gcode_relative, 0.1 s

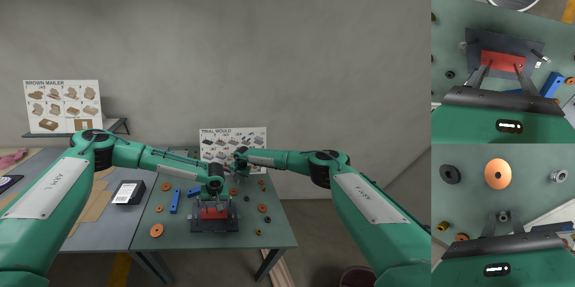R 713 -146 20, 0 -1 -100, 41 91 -1, 33. L 503 2 104, 0 1 -100, -1 100 1, 76. Base. Camera 145 -1 718, 81 -1 -59, -1 -100 0

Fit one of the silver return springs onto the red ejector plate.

T1 G91 G1 X-0.3 Y-0.1 Z-0.2 A0.0 B0.0 C0.0 S0.0
T2 G91 G1 X0.2 Y0.7 Z-0.7 A0.0 B0.0 C0.0 S65.8
